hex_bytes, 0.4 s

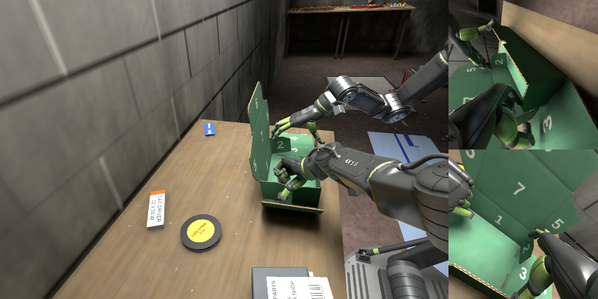R 225 490 737, -6 100 0, -97 -5 22, 96, tips 15 -33 109, 21 127 110, 4 132 109, -13 128 107, -29 120 89. L 122 519 535, -65 76 -2, -16 -16 -97, 25, tips 17 -17 107, 17 -71 108, 6 -44 66, -10 -40 59, -22 -40 53. Base. Camera 1356, -4 56 83, 100 6 0

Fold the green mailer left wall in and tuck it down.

8017FA7FC80080080000080080080080080080080B7DB81380080080080080080078A83C5FA8148257FAB9480F79A80880080080080080E83680180281180581B839800800800
